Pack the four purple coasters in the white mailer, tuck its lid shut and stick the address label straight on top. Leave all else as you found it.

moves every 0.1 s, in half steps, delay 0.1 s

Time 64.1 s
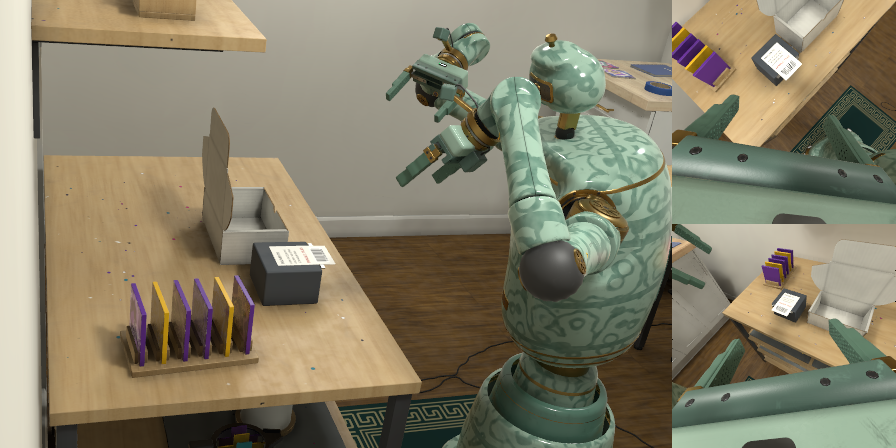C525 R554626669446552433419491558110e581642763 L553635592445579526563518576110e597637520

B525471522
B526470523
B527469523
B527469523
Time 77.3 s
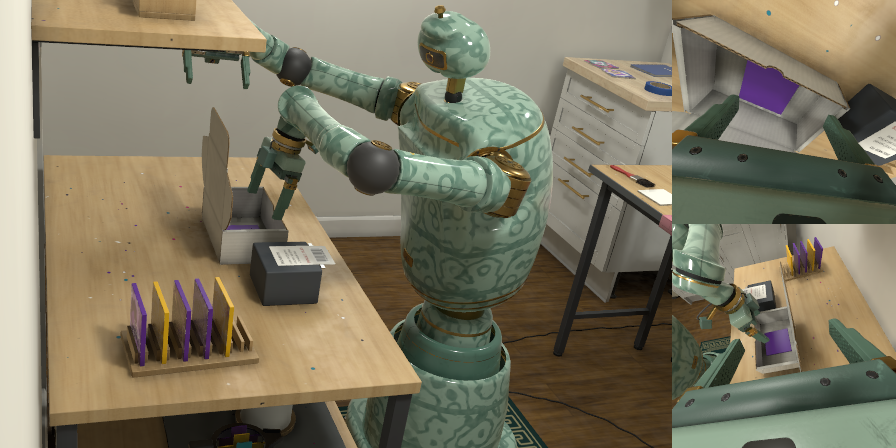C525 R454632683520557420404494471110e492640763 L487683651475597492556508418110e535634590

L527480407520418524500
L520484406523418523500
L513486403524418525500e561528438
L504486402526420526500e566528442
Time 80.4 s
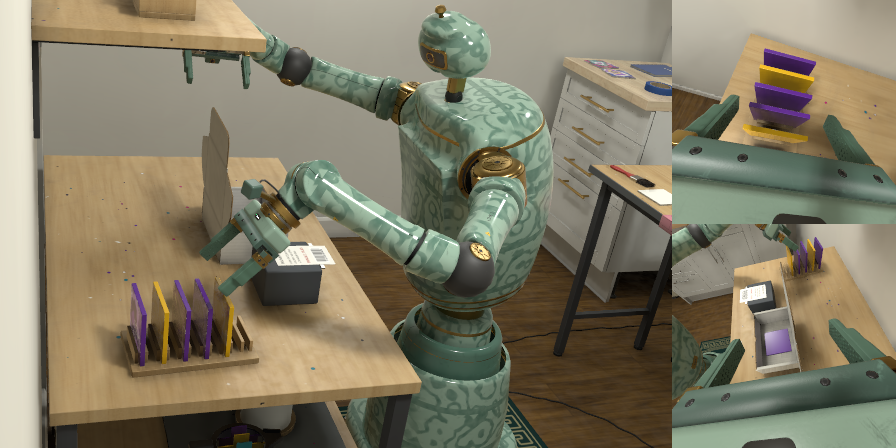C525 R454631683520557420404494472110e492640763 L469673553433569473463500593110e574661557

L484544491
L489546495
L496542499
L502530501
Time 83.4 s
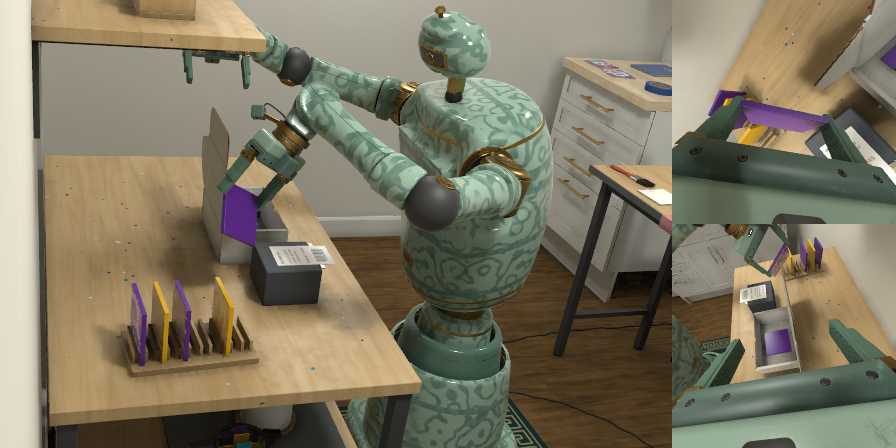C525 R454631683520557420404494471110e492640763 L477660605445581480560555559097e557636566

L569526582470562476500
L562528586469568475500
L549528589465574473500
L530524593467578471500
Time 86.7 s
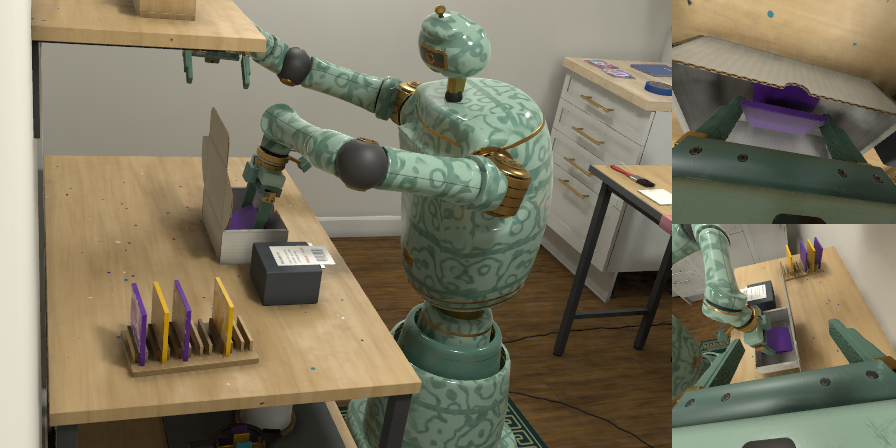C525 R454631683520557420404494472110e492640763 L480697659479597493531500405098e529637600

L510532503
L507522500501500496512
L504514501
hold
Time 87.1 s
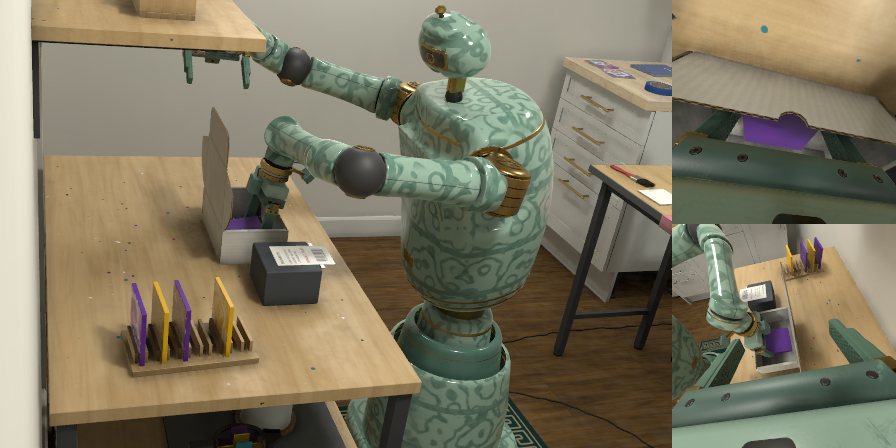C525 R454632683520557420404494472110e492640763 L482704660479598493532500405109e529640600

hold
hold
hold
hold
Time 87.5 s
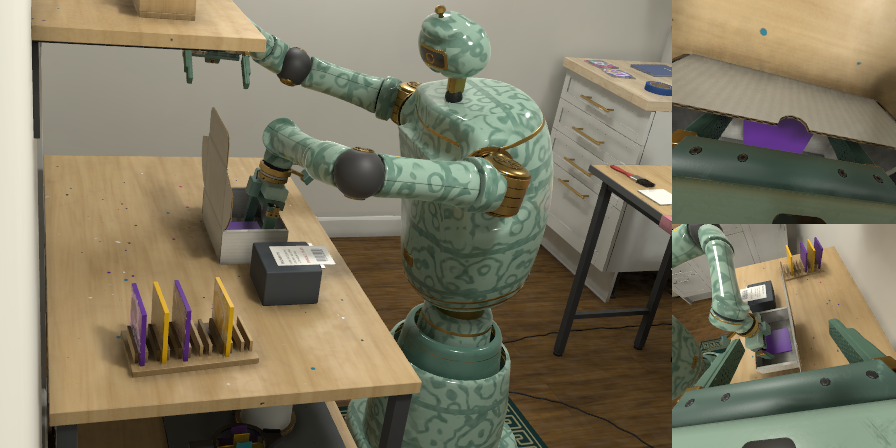C525 R454631683520557420404494472110e492640763 L482704660481598493532500405110e529641600

L503484500
L503462500
L503432502e507460500
L505414496499496502500e512452497
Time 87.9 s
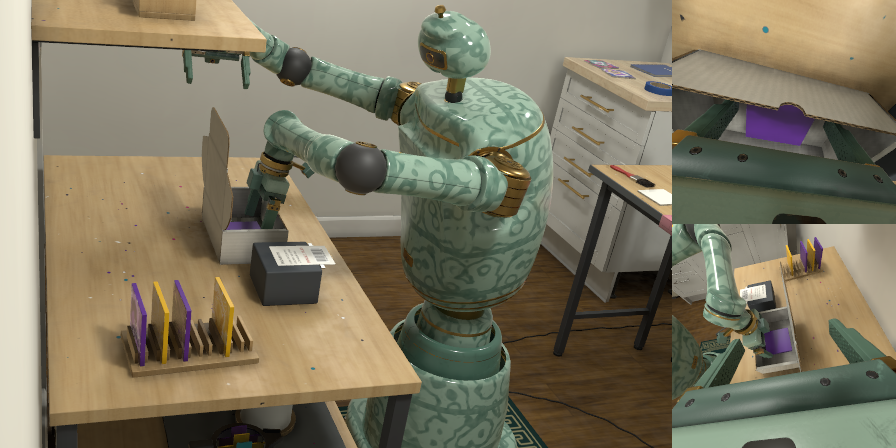C525 R454631683520557420404494472110e492640763 L483698660481598493532500405110e529638600

L518426468503474507500
L531446439509450511500
L537464418513434517500
L533476408515426520500
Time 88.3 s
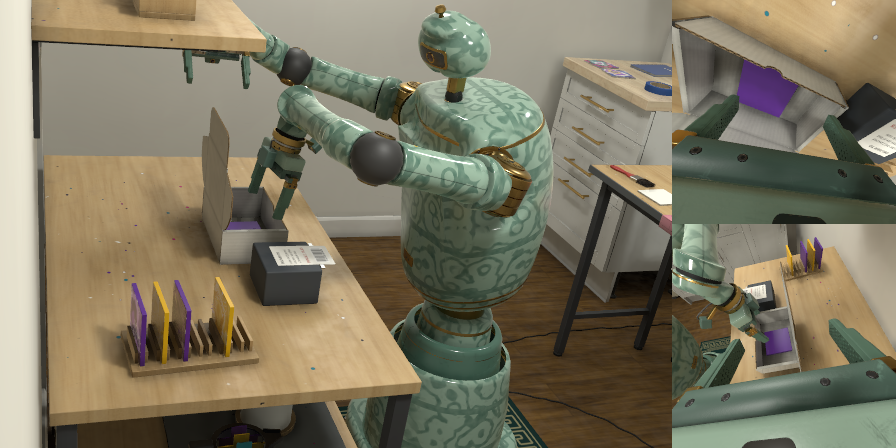C525 R454632683520557420404494472110e492640763 L487683651476597492555507417110e535630593

L530482403516422522500
L525482400519420521500
L516484398523420523500
L507488397524420525500
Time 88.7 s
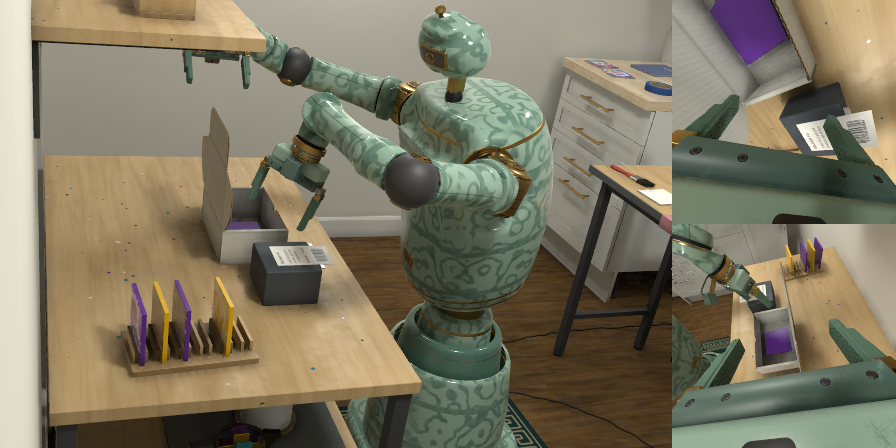C525 R454631683520557420404494472110e492640763 L493677626464592488590532472110e552632571

L497490397526420526500
L484490398527422527500
L473492400530424527500
L465494401532428528500
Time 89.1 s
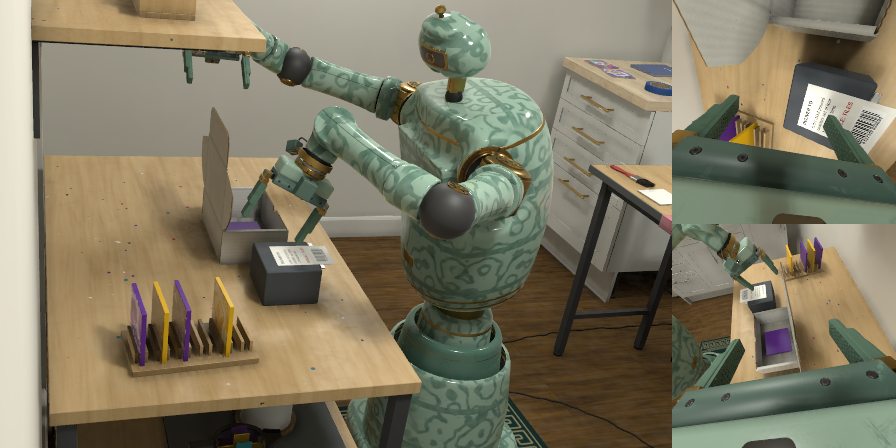C525 R454631683520557420404494472110e492640763 L490675606455588485584547527110e563637562

L458496404532430528500
L453496405533432529500
L450496408532434530500
L450498408534436532500
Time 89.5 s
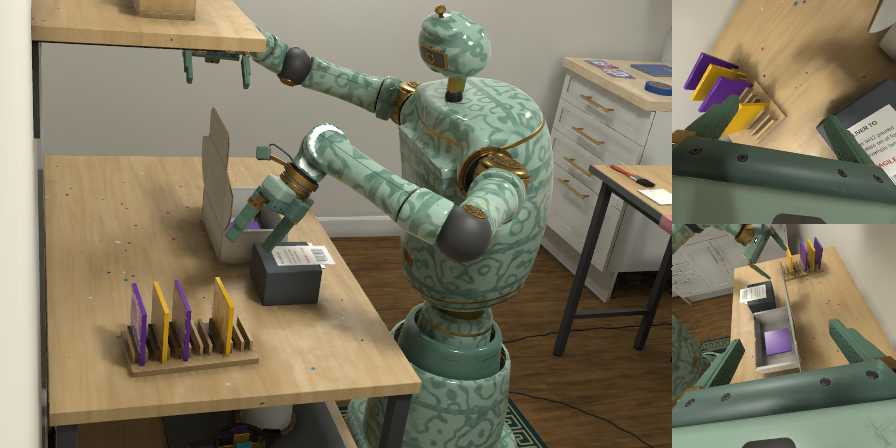C525 R454631683520557420404494472110e492640763 L479674582446581480539546580110e571646558

L450496408538438532500
L451496406538440532500
L453496407540442533500
L456496414538444532500
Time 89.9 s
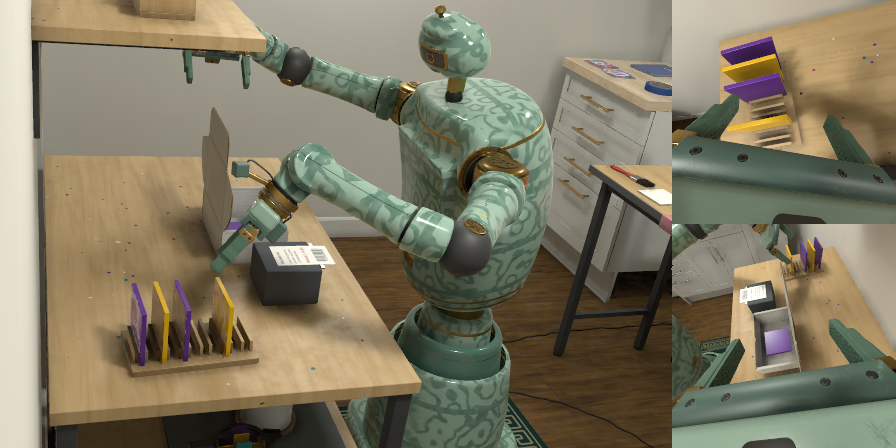C525 R454631683520557420404494472110e492640763 L468673561437574477487520597110e572652557

L464496433530458527500
L476496458522474518500
L488498482510486510500
hold
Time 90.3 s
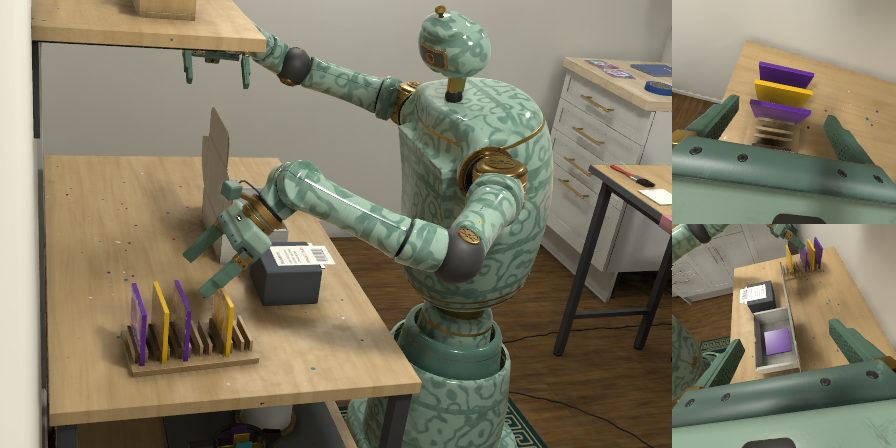C525 R454631683520557420404494472110e492640763 L463672550433570474463499593110e570655558

L499502502
hold
hold
L494508498
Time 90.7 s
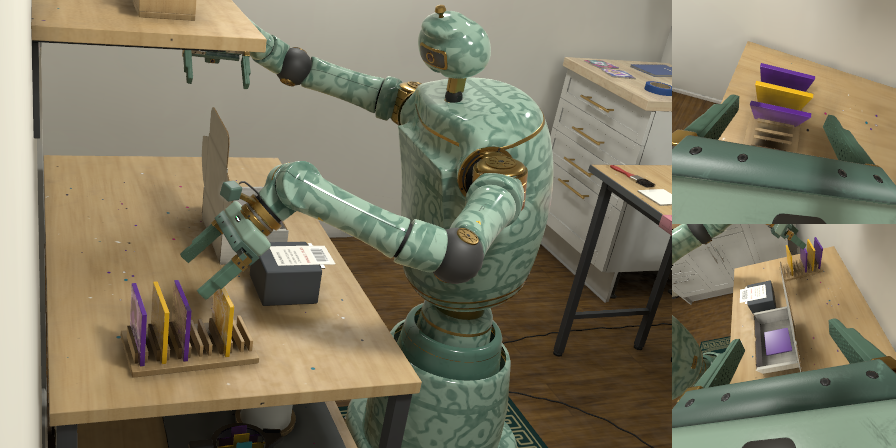C525 R454632683520557420404494472110e492640763 L462672550433569474463500593110e570655558

L486518495
L479532495
L477542494498500499500
L486546495
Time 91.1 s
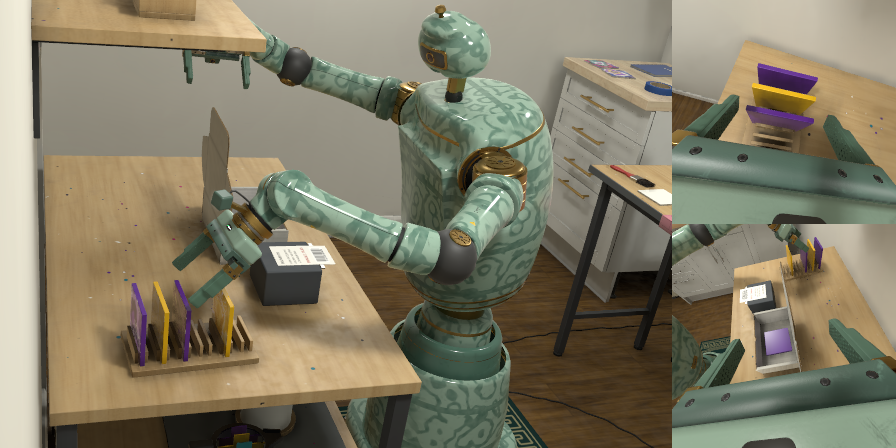C525 R454632683520557420404494472110e492640763 L458678549433570474463500593110e566657560

L498542499
L503530500
L503518500
L502510501
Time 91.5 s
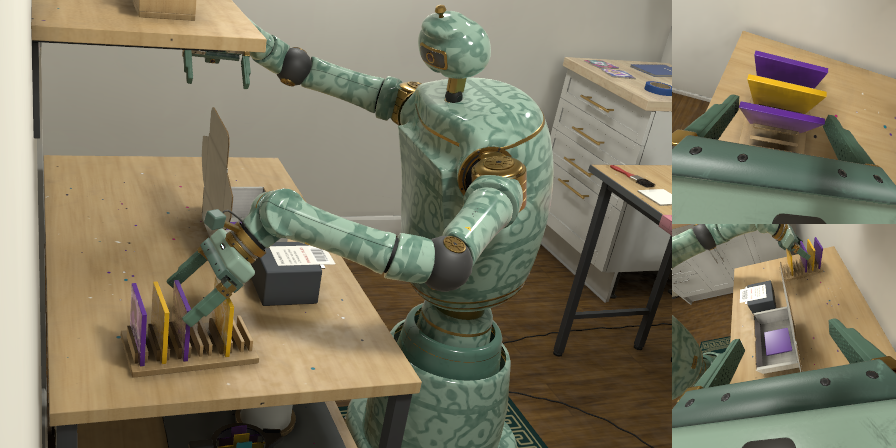C525 R454631683520557420404494472110e492640763 L458685548433570473463500593110e567661560

hold
hold
L502502501500500500476
hold
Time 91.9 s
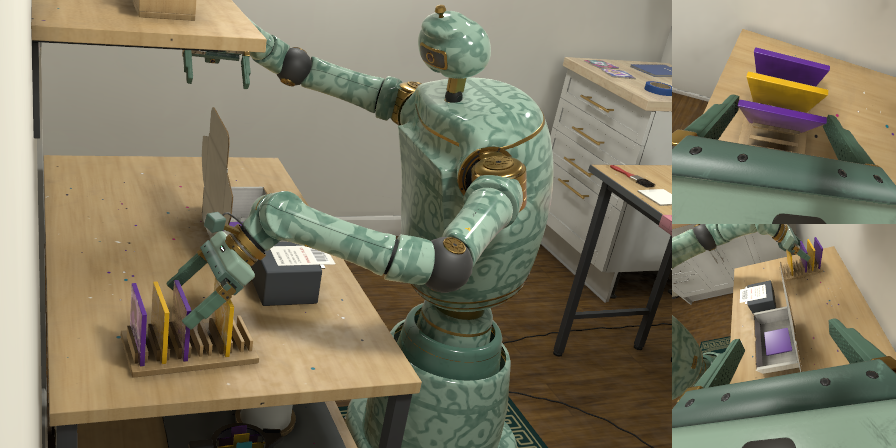C525 R454631683520557420404494472110e492640763 L458685548433570473463500593097e567661560

hold
L500502500
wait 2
L502488501
L500474503
L499452509496504499500
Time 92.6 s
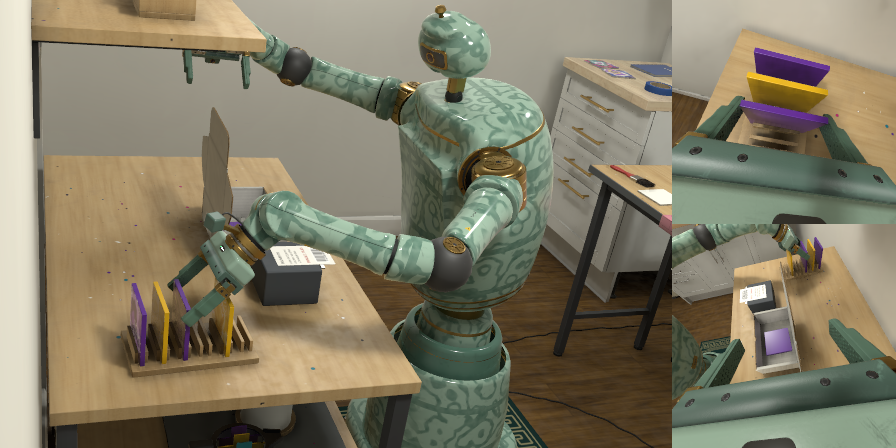C525 R454632683520557420404494472110e492640763 L458685549434570474463500593097e566660560

L497438522491512496500
L496444554480526486500
L496458585469538478500
L501466599465546477500
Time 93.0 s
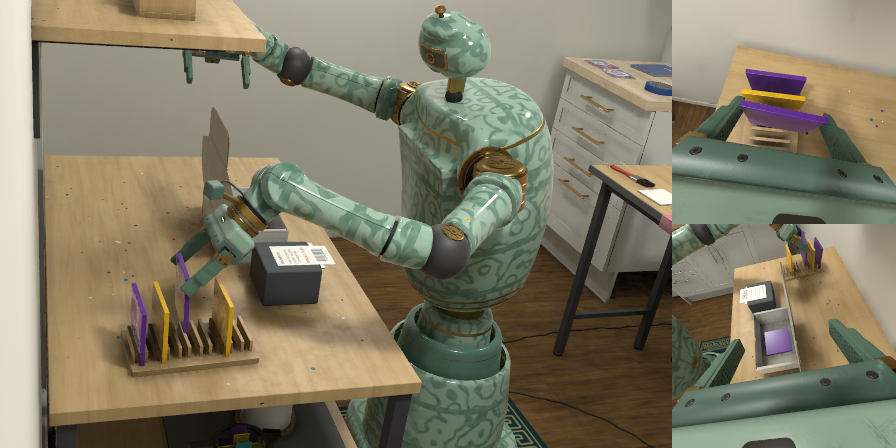C525 R454631683520557420404494472110e492640763 L457672557435572475478514597097e562652562

L511472601466548476500
L523476598466548476500
L532480599467550477500
L542484596470548476500
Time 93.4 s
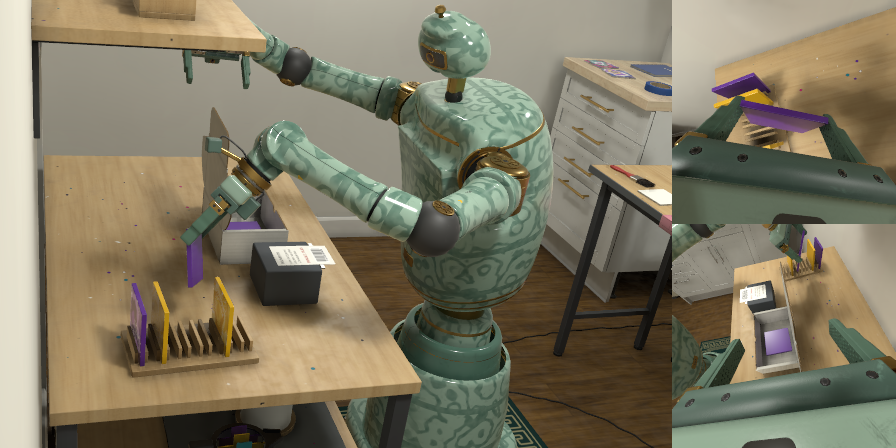C525 R454632683520557420404494471110e492640763 L459666576439576476512538592097e559646564

L551486593472548477500
L559490589471548479500
L564496585472546480500
L568500583475546480500
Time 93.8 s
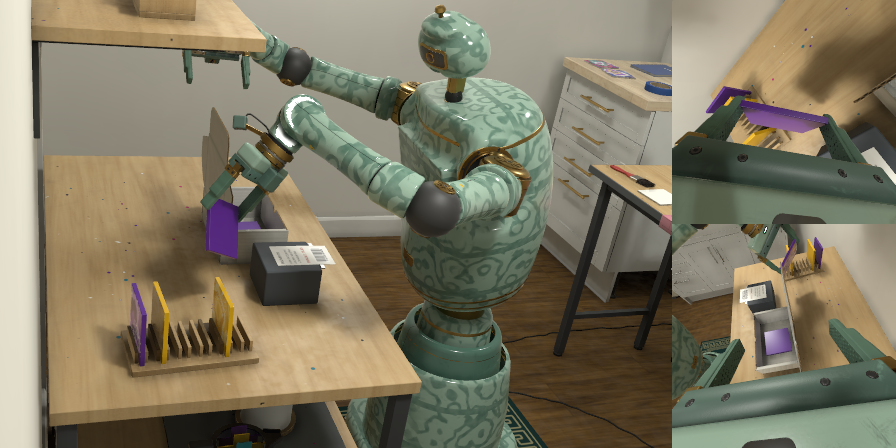C525 R454632683520557420404494471110e492640763 L470663597444580479550553568097e558638566

L571502583475548480500
L569506582474550479500
L568512583472554477500
L560516587470562476500
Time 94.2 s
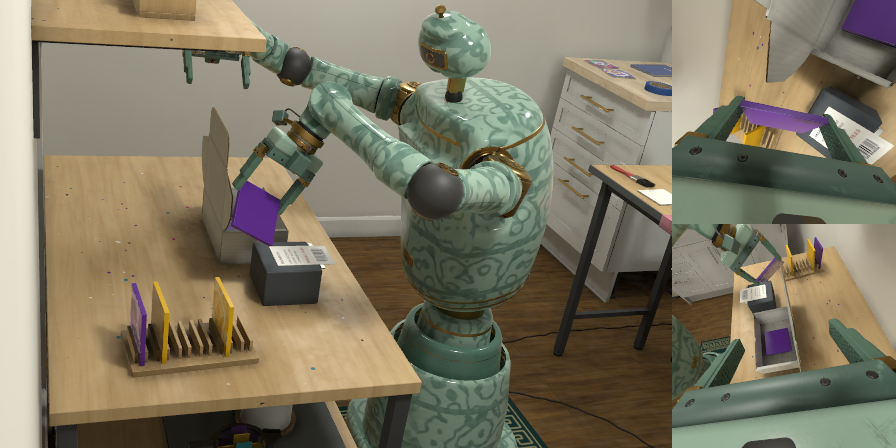C525 R454631683520557420404494471110e492640763 L487664617450584482580553527097e556629569

L548520591470570473500
L528522591470576473500
L509524590470580473500
L489522588471580475500
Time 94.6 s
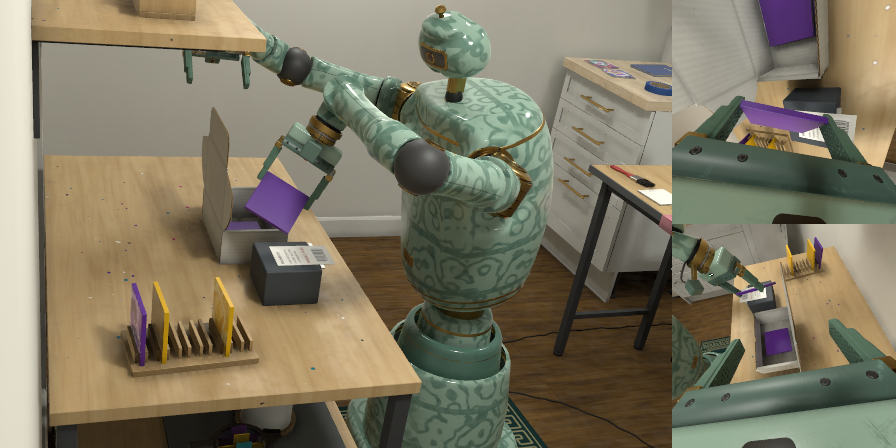C525 R454631683520557420404494471110e492640763 L495667634457589485589539476097e550624576

L475522583473582476500
L463520576475582477500
L456518569477578481500e457498570
L462514554483562486500
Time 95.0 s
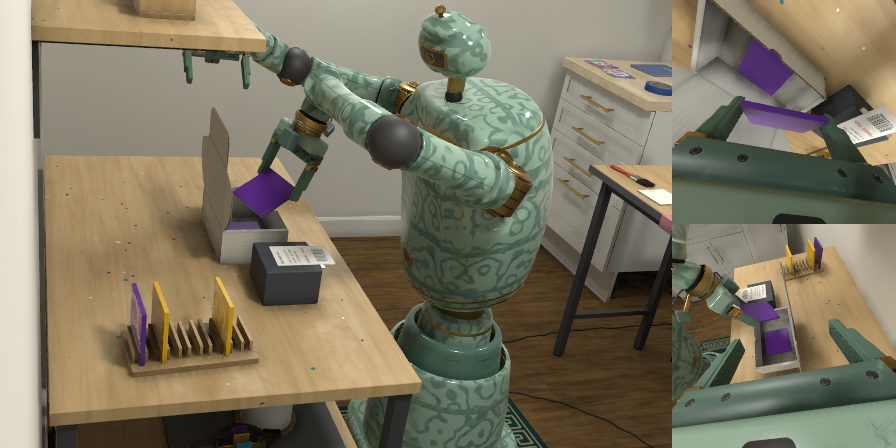C525 R454631683520557420404494472110e492640763 L489672654467594489555509417097e537620596

L474510533491542491500
L487504515498522496500
hold
hold
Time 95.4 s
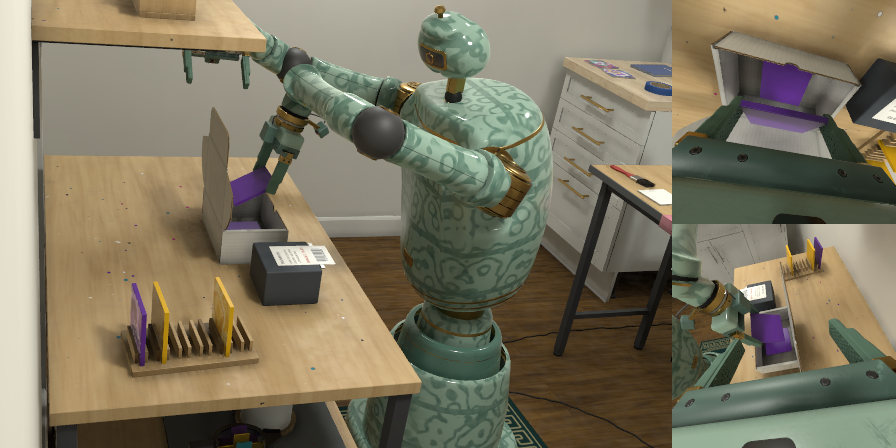C525 R454631683520557420404494472110e492640763 L484674661471595491531500405097e534621600

hold
L492514497501498496500
L485532494501498491500
L480552493503498490500
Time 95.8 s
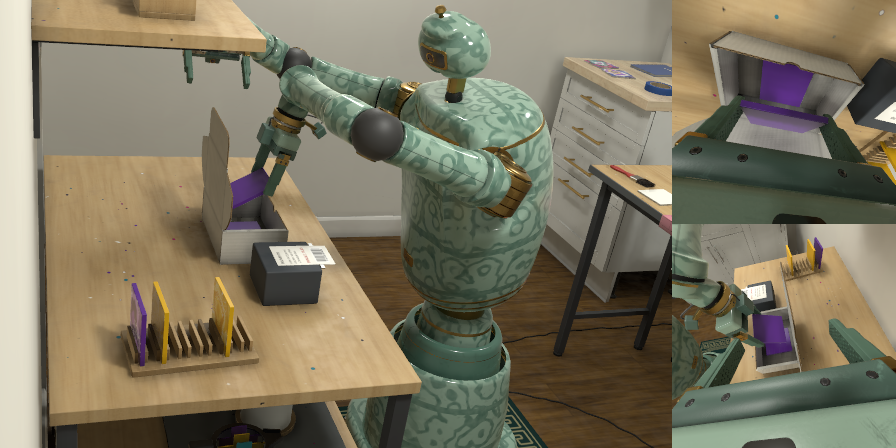C525 R454631683520557420404494472110e492640763 L482678660475596491531500405097e533623601

L480566493504498488500
L488568496
L497562498
L509550501
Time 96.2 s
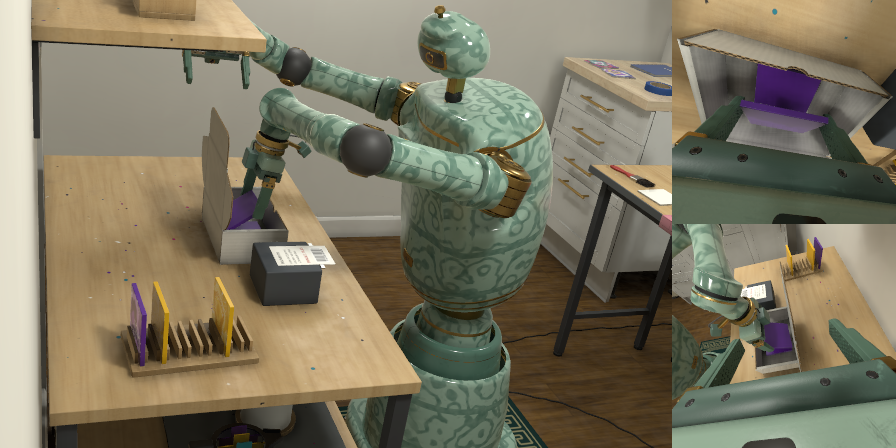C525 R454632683520557420404494472110e492640763 L479690659480598493532500405097e530630602

L517540504
L517540504
L514540505
L509530504
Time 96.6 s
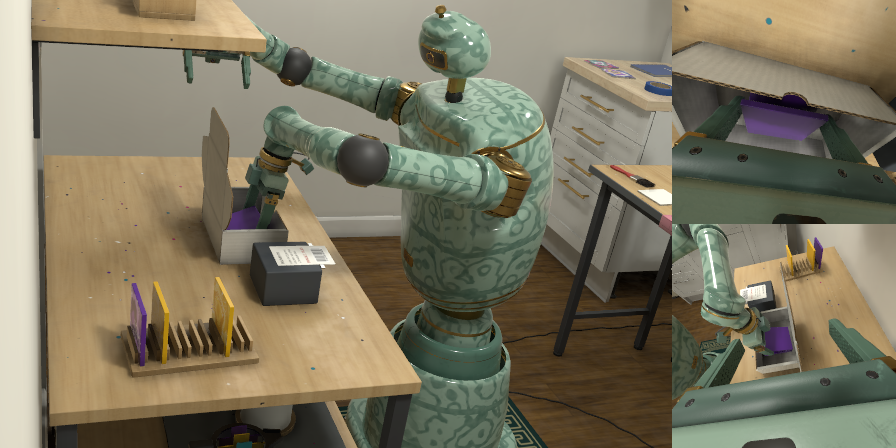C525 R454631683520557420404494472110e492640763 L482699660479597491532499405098e529635601

L508522503505502496512
L506516502
L502508501502500497500
hold
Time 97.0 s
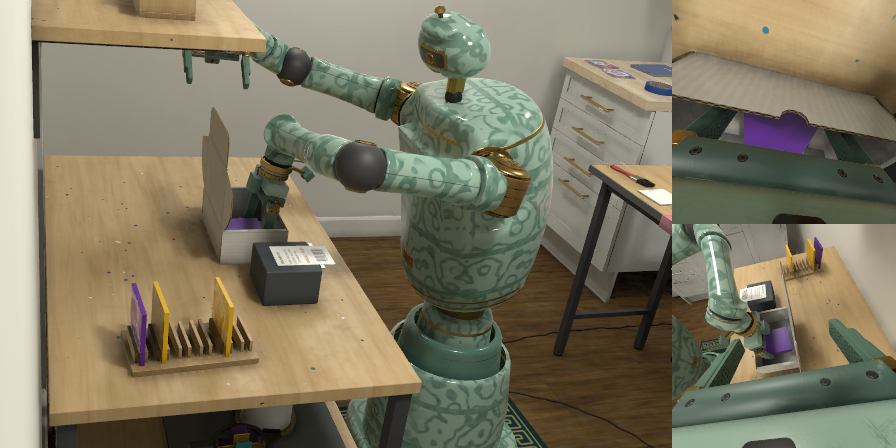C525 R454632683520557420404494472110e492640763 L482702660480598493532500405110e529637601

hold
L503500500
hold
hold
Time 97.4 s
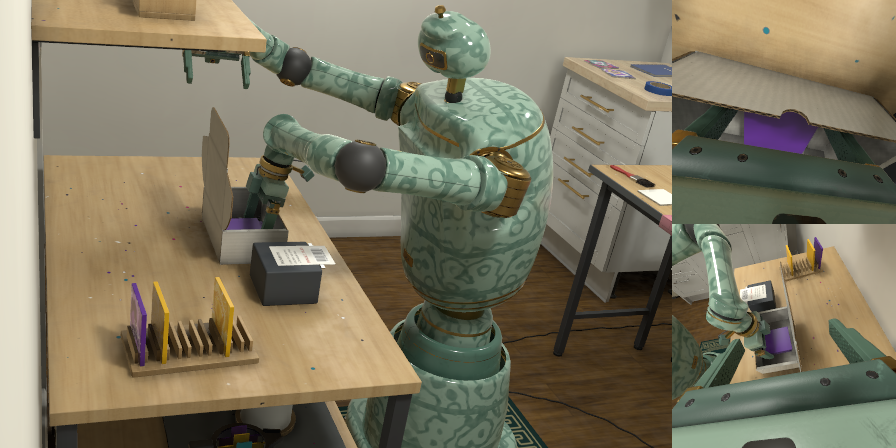C525 R454631683520557420404494472110e492640763 L482702660480598493532500405110e529637601

hold
L502482501
L502460501
L503432500
L507412493500494503500e516448494
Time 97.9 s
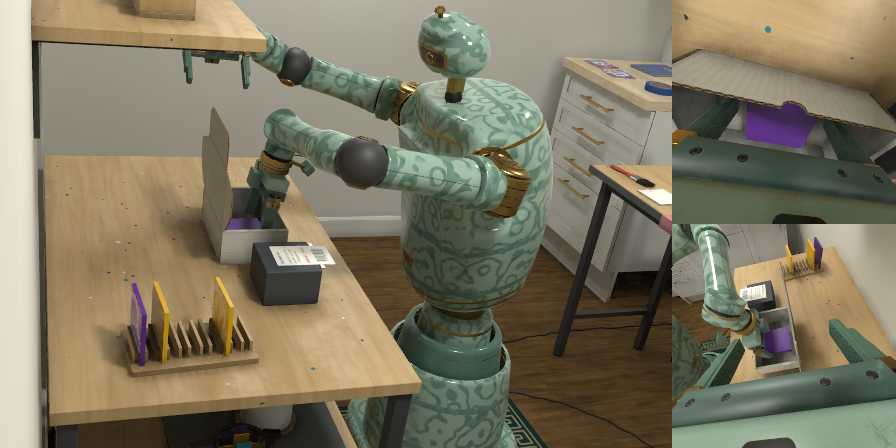C525 R454632683520557420404494472110e492640763 L483696660480598493532500405110e530632601

L518414468504474508500e528458468
L529430439509452511500e543466440
L531442419511436515500e553470430
L531452412513430519500e557484427
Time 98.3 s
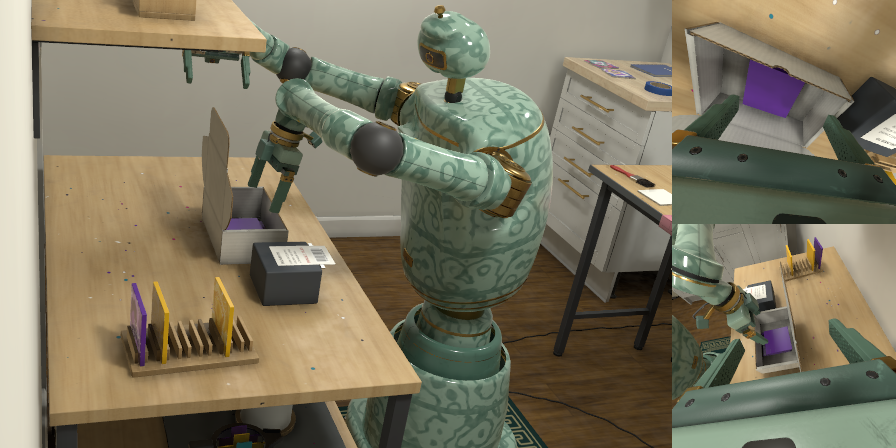C525 R454631683520557420404494472110e492640763 L487678651475597492555507417110e539624589

L525460407518426520500
L518466402519424521500
L510470397521422522500
L500476397523422523500
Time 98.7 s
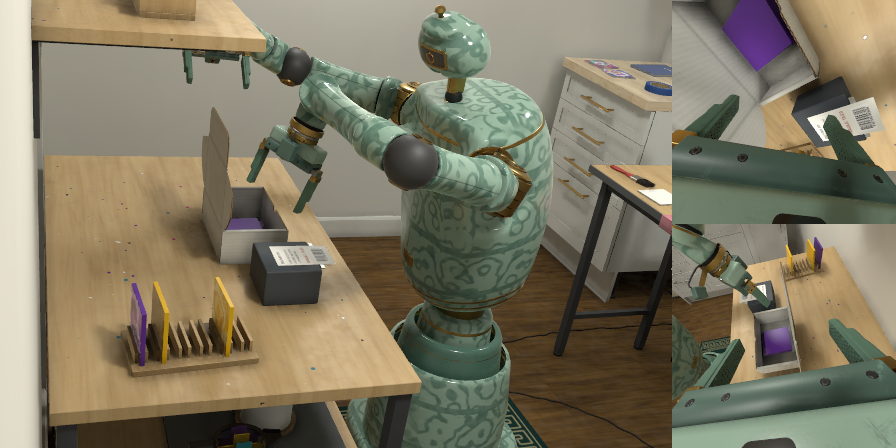C525 R454632683520557420404494472110e492640763 L491670632467594489585525454110e549624577

L487484397525424523500
L477490398525426523500
L466496400525430523500
L455500404526434526500
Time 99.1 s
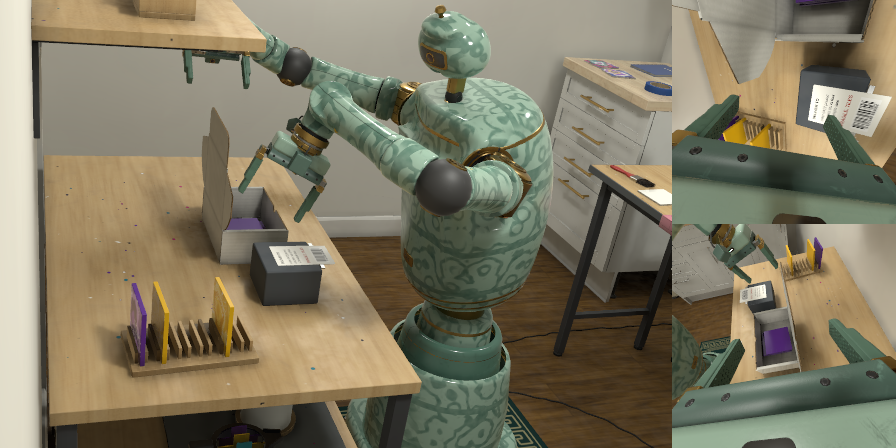C525 R454631683520557420404494472110e492640763 L488665609458589485588544514110e562630565

L447506408526438526500
L441510411529440525500
L438514411529442525500
L438514414529444525500
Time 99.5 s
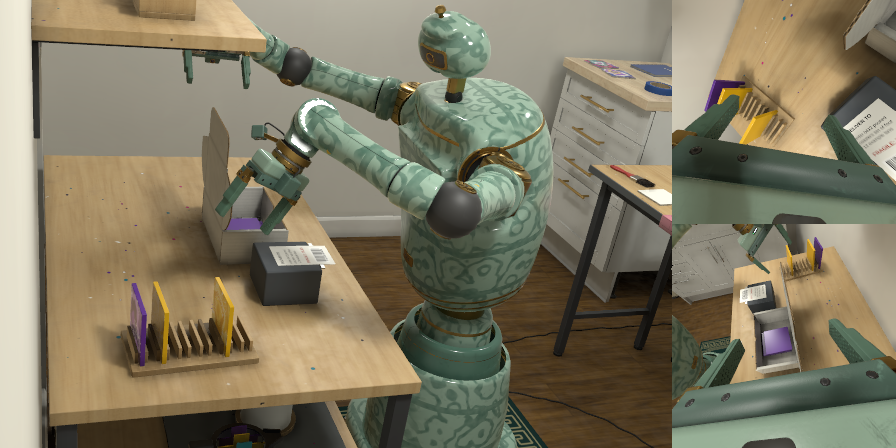C525 R454631683520557420404494472110e492640763 L475666586449584481555549568110e565639561

L438514414530446527500
L438514414529448528500
L440514413532446528500
L440514413535446530500
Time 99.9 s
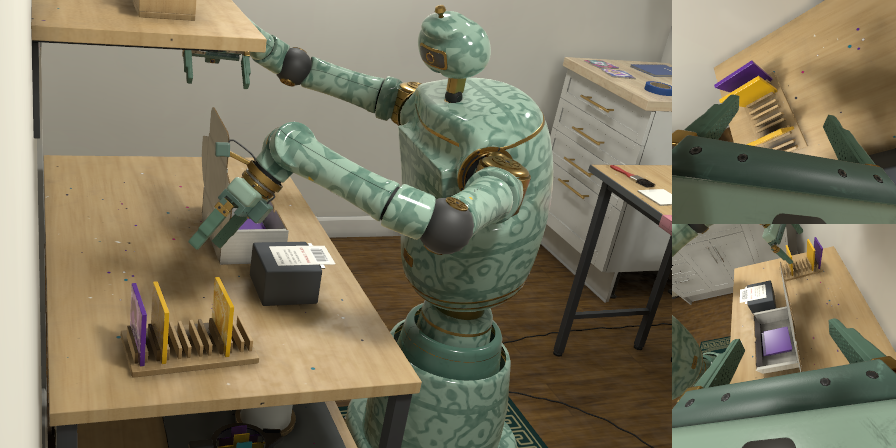C525 R454631683520557420404494472110e492640763 L463668569443579478518538591110e563644562

L441512414535448530500
L446510417535452530500
L457508437527462524500
L470506459516476516500
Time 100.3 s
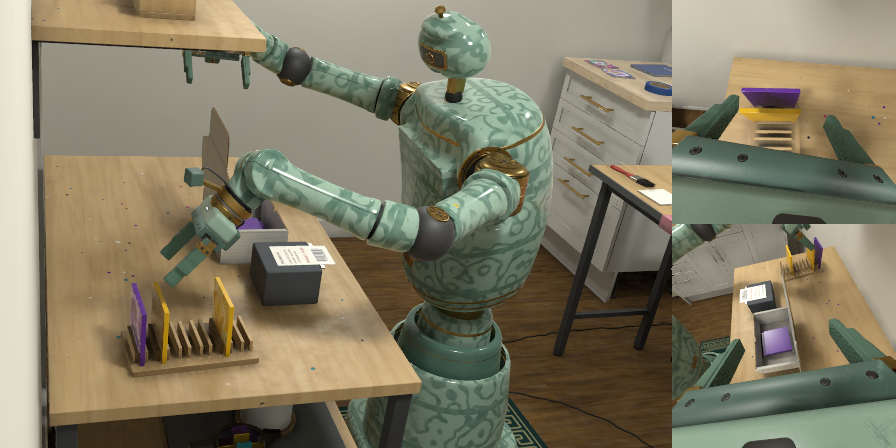C525 R454632683520557420404494472110e492640763 L449671548435572475471506595110e555651566

L484502481507488510500
hold
hold
hold
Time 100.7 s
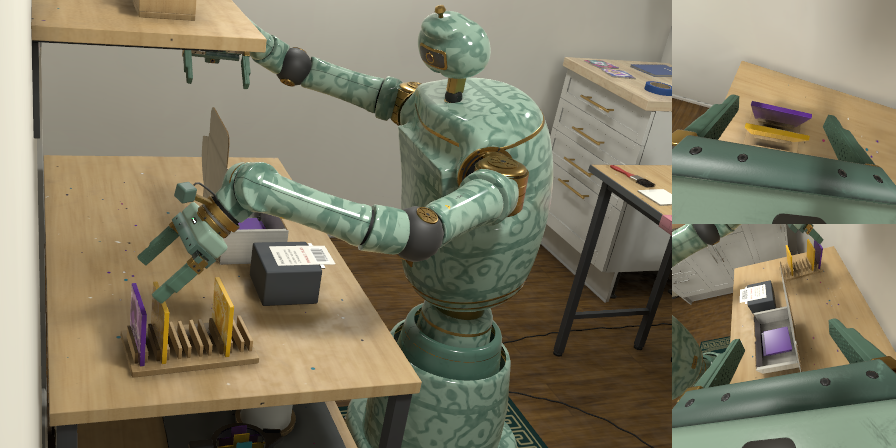C525 R454631683520557420404494472110e492640763 L446672544433570474463499593110e553652568

hold
hold
L493510500
L485520497498502499500
L481532496
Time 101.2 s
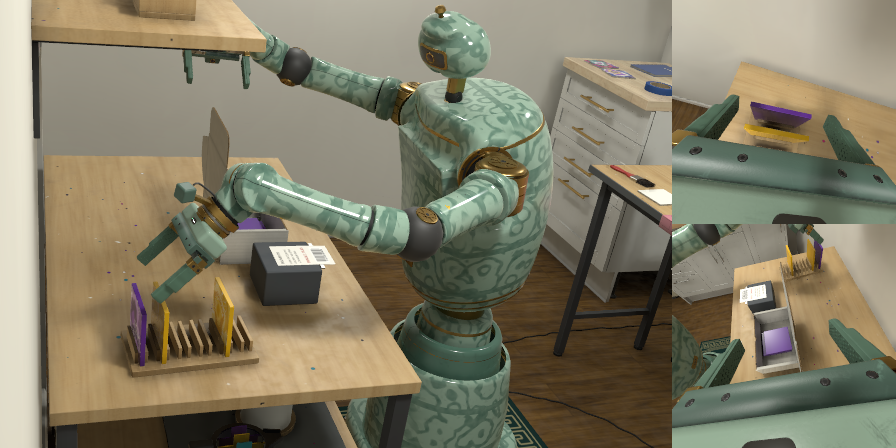C525 R454631683520557420404494472110e492640763 L445673543433570474463499593110e551652569

L481542496499502502500
L488546496
L497542498
L503530500
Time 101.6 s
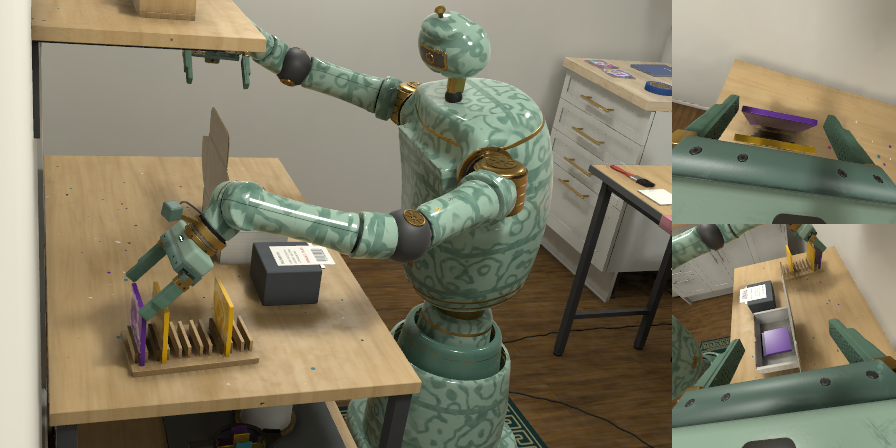C525 R454632683520557420404494472110e492640763 L441682543433570474464500593110e549656571

L503520500
L502510501
L502504501
hold
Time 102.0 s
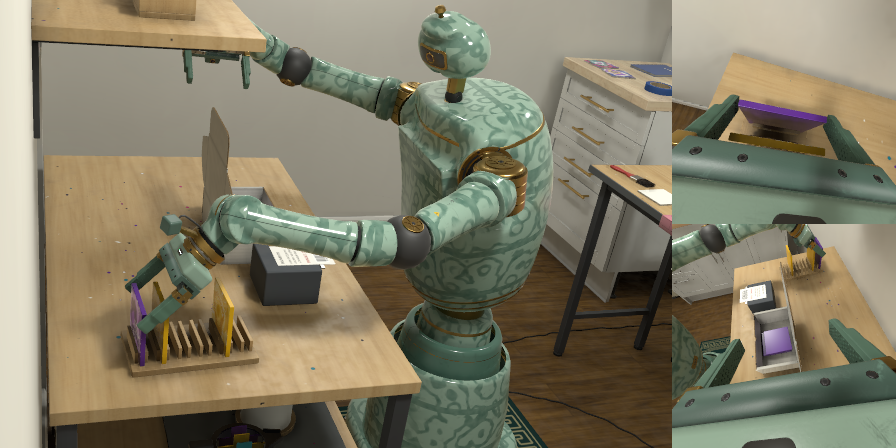C525 R454631683520557420404494472110e492640763 L441686543433569474464500593110e550658571

L503500500498500499476
hold
hold
hold
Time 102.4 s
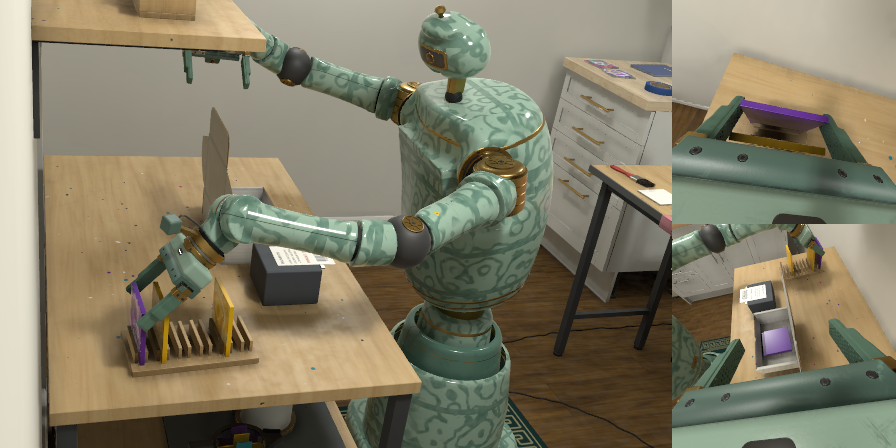C525 R454632683520557420404494472110e492640763 L442686542433570474464501593097e550658571

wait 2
L502488501
L500472503
L500448503
L498426506
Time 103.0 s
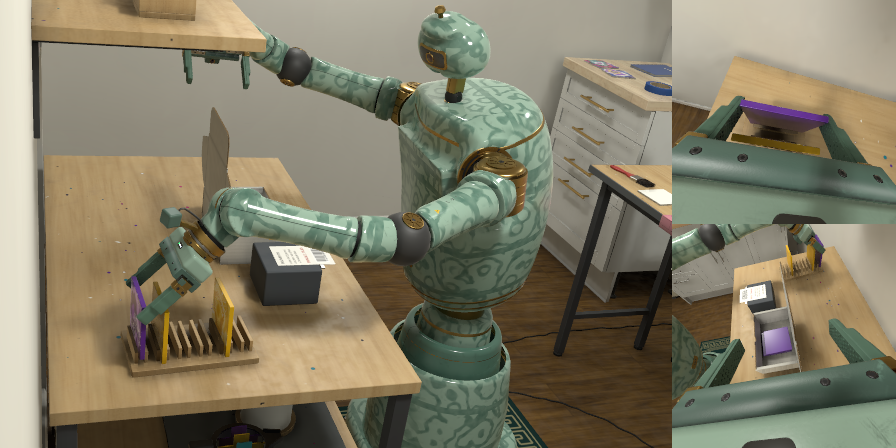C525 R454632683520557420404494472110e492640763 L441681543433570474464501593097e549656571

L493414520495506497500
L489410539487514493500
L492422563481522489500
L497438579479528485500
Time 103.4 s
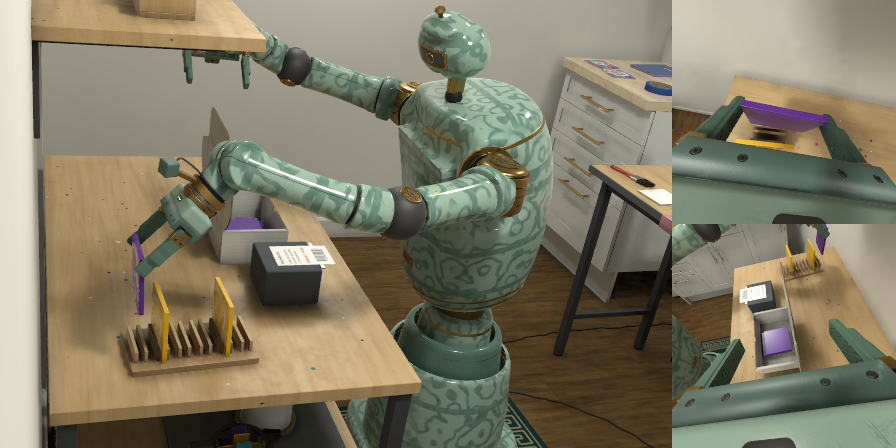C525 R454632683520557420404494472110e492640763 L440663549434571474471508596097e546646574

L510456589476534483500
L526470597472538480500
L543484595472540480500
L554496590472540480500
